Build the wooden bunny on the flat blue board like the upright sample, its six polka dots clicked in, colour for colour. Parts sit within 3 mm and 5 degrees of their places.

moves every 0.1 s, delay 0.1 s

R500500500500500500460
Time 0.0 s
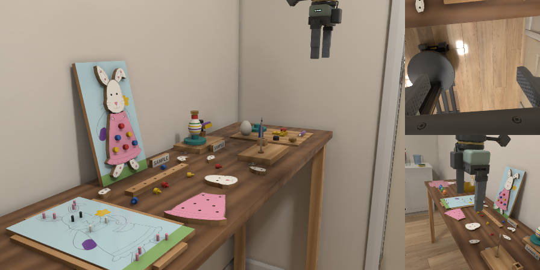C513 R579503501500600500551500586110e605444414

R498495499500500500460
R495488498500500500460
R486495493501502502466
R475512488502504503500
R468528485503504504500
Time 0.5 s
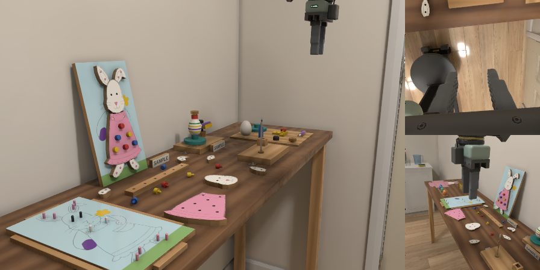C513 R575501499498600501553500585037e604443413

R465539484503504505500
R466545484503505504500
R467547485503505504500
R470548486502504504500
R471549486502504504500
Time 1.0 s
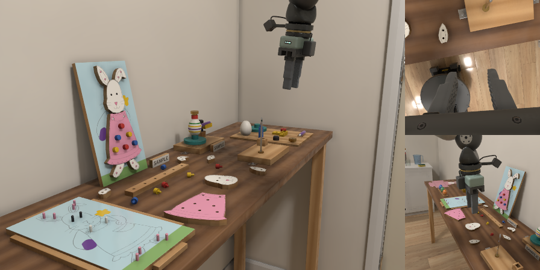C513 R556524490491599507560500580037e601441408

R472550487503504504500
R474550487503504503500
R477551489502503503500
R480550491502502503500e489512519
R486542493502502502500e491511517
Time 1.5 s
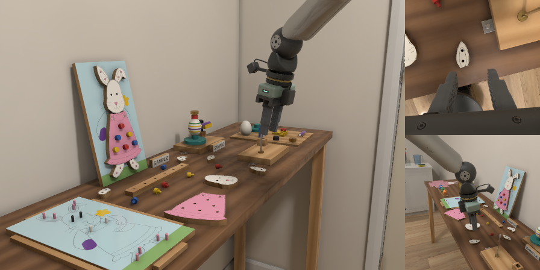C513 R541553484486598512565500576037e594445414

R492530496
R497516498
R500506500
hold
hold
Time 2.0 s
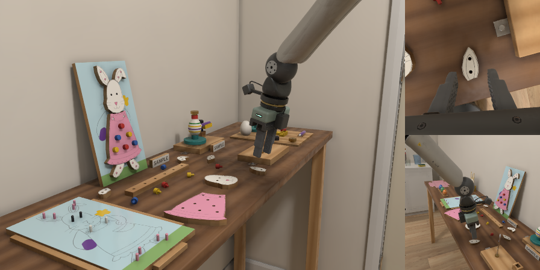C513 R538565482485598514566500575037e591449420

R498510500
R496520500
R496524500
R497522500
R498517500
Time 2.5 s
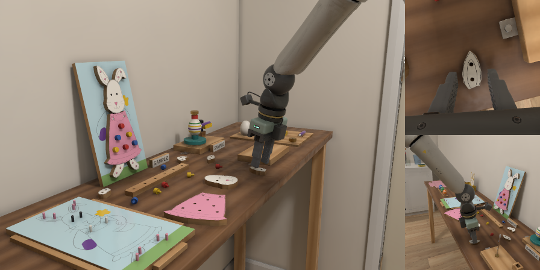C513 R537573482485598514566500575037e588452424

R500510500
R501504500
R500502500
R500501500500500500463
hold
